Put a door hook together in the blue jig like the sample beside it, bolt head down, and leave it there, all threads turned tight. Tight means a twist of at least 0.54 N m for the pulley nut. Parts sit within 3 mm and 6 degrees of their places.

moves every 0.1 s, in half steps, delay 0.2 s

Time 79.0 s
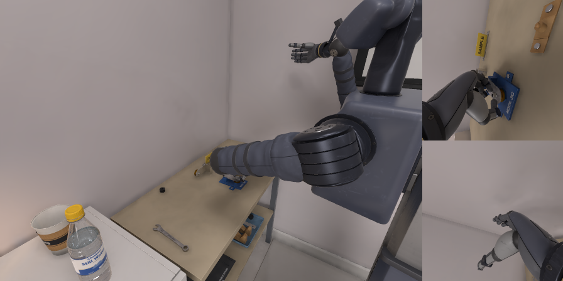C523 R600497525413494550546526585096t515488623i521606624m504606625r487607622l472604602e667564491 L530643465452584473553503415010t518471606i518435608m506456574r490460565l478461560e512582399

hold
Lt500496500i501504500e502508495
L498500501t500495500i501505500
L497500499500502500500i500505500e500512491
L499500498500504500500i500505500e499514489
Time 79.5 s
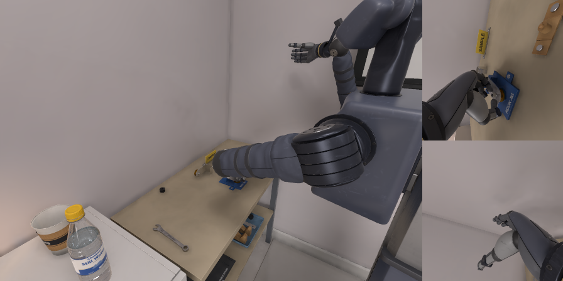C523 R600497524413494550546526585096t515488623i521606624m504606625r487607622l472604602e667564491 L530643465453584472556503417009t518470606i518436608m506456574r490460566l479461560e513584399

L500500500500508500500t499501500i500505500
L500500500500516500500t500502499i500501499
L500500500500540500500t501498498i501502497m500500497r500500498l500500498
L500500500500564500500i501502498r500500497
L500500500500582500500t500497499i501504499m500500497r500500497l501500497e424466451
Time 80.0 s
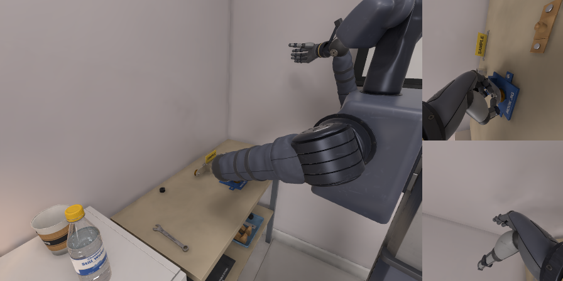C523 R600497524413494550546526585096t515488623i521606624m504606625r487607622l472604602e667563491 L530643465452584475550503413004t517468606i518442608m506456574r490460566l479461560e512586397

L500500500502590499500m500500497r500500497
L500500500499592498500t499498500m500500497r500500497l501500497e424446442
L500500500499594498500i500504498m500500497r500500497
L500500500499594498500m500500497l500500498e445430458
L502500499499594498500
